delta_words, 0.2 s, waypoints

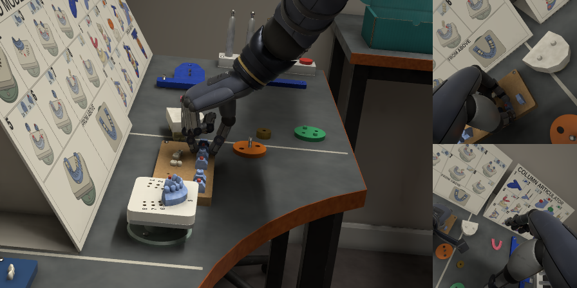R 129 161 1171, 0 100 0, -98 0 17, 96, tips 15 -12 123, 21 106 124, 4 106 125, -13 107 122, -28 104 102. L 18 442 1045, -2 100 0, 100 2 -6, 5, tips 15 -32 124, 15 -60 126, 7 -44 68, -10 -40 60, -21 -39 54. Camera 472, 3 39 92, 100 -9 0

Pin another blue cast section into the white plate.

R right 0 L right 1 up 6 close 5t500492498i501508498m500500498r500499499l500500499
